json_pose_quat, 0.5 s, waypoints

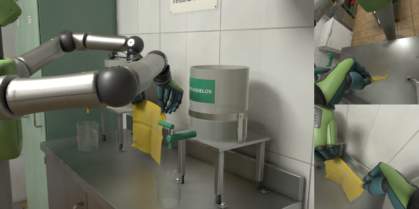R 605 -22 243, -6 27 -96, 87 49 8, 0, tips 14 41 125, 21 50 126, 4 48 126, -12 47 122, -27 49 109. L 540 143 250, 27 18 -94, 55 77 31, 0, tips 14 -40 125, 21 -51 126, 3 -49 127, -13 -48 122, -28 -49 109. Camera 175 -1169 481, 33 93 -18, 94 -33 -1
{"right": {"position": [0.605, -0.022, 0.243], "rotation": [0.096, -0.494, -0.858, -0.102], "gripper": 0.000, "thumb": [0.014, 0.041, 0.125], "index": [0.021, 0.050, 0.126], "middle": [0.004, 0.048, 0.126], "ring": [-0.012, 0.047, 0.122], "little": [-0.027, 0.049, 0.109]}, "left": {"position": [0.540, 0.143, 0.250], "rotation": [0.102, 0.310, 0.936, 0.132], "gripper": 0.000, "thumb": [0.014, -0.040, 0.125], "index": [0.021, -0.051, 0.126], "middle": [0.003, -0.049, 0.127], "ring": [-0.013, -0.048, 0.122], "little": [-0.028, -0.049, 0.109]}}

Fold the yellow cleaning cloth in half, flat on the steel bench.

{"right": {"thumb": [0.017, 0.059, 0.117], "index": [0.020, 0.040, 0.122], "middle": [0.004, 0.043, 0.123]}, "left": {"rotation": [0.101, 0.307, 0.937, 0.134], "thumb": [0.017, -0.061, 0.117], "index": [0.020, -0.039, 0.121], "middle": [0.005, -0.041, 0.123], "ring": [-0.013, -0.047, 0.122]}}
